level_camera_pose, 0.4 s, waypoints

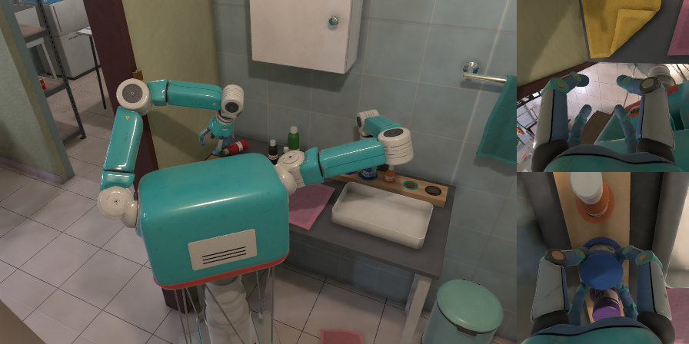R 403 957 1311, 11 99 -6, -97 9 -22, 48, tips 0 -34 123, 31 0 123, 0 27 123, -30 0 123. L -178 745 1190, -38 89 25, 91 31 26, 56, tips 0 34 123, 35 0 123, 0 -35 123, -35 0 123. Base. Camera 1020, -2 59 81, 100 3 0
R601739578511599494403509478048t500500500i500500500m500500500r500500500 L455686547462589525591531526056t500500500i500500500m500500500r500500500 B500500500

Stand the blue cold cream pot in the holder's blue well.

R601742578511599494403509478033t500509497i486500496m500487495r515500495
